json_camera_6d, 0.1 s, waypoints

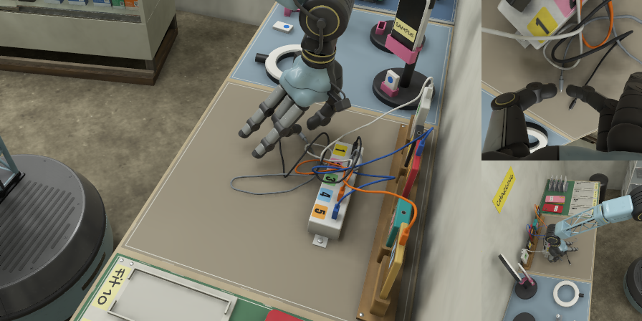R 131 -65 1008, -4 67 74, -90 30 -32, 15, tips 0 -20 157, 30 122 159, 0 18 160, -30 122 159. Camera 721, -1 -68 -73
{"arm": {"position": [0.131, -0.065, 1.008], "rotation": [0.437, 0.679, -0.590, -0.898, 0.297, -0.324], "gripper": 0.015, "thumb": [0.000, -0.020, 0.157], "index": [0.030, 0.122, 0.159], "middle": [0.000, 0.018, 0.160], "ring": [-0.030, 0.122, 0.159]}}

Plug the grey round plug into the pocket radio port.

{"arm": {"position": [0.130, -0.059, 1.017], "rotation": [0.437, 0.679, -0.590, -0.898, 0.297, -0.324], "gripper": 0.015, "thumb": [0.000, -0.020, 0.157], "index": [0.030, 0.126, 0.156], "middle": [0.000, 0.018, 0.161], "ring": [-0.030, 0.125, 0.156]}}
